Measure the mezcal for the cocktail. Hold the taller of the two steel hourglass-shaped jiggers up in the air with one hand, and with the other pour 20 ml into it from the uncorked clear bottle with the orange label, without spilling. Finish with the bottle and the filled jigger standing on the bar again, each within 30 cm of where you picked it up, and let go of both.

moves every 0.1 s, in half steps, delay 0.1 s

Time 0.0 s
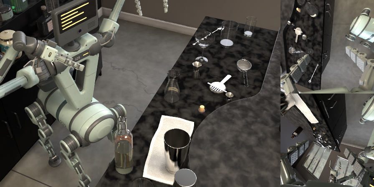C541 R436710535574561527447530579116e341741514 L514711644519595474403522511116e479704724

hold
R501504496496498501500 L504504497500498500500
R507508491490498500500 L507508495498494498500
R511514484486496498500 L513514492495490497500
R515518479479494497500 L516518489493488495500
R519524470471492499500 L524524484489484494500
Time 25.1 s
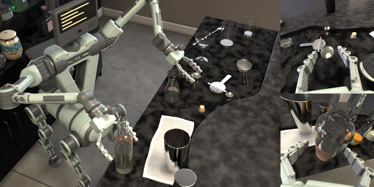C541 R487753460560557444432500427115e368734510 L565761586573555459451500413073e509707693

R495498505 L496496503
R488496512 L491492506
R475490522 L480484512
R465486532 L470478517
R456476542 L461470521
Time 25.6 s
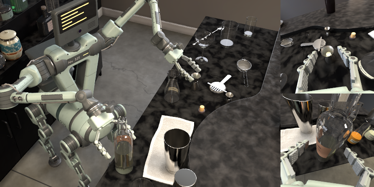C541 R483752464560557444432500427115e363734511 L562759588573555459451500413073e507707697

R453468546 L455468524
R456466542 L459470523
R465470532 L469476519
R477478522 L480484512
R486486514500500502500 L487490506
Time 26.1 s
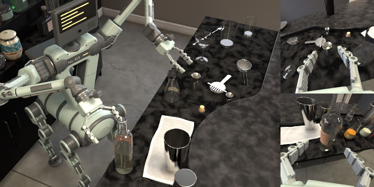C541 R472744474560557444432500427115e353733513 L552751594573555459451500413073e502705704

hold
R498498500 L498500500
hold
L500500500
hold
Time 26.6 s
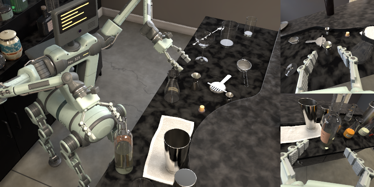C541 R471742475560557444432500427115e353733513 L551750595573555459451500413073e502705704

hold
hold
R502502498 L502500498
Re500494502
L500500500
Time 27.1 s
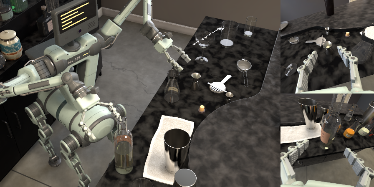C541 R471743475560557444432500427115e353732513 L551750594573555459451500413073e502705704

hold
hold
hold
hold
hold
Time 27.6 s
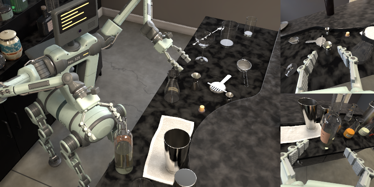C541 R471743475560557444432500427115e353732513 L551750595573555459451500413073e502705704

hold
hold
hold
hold
hold
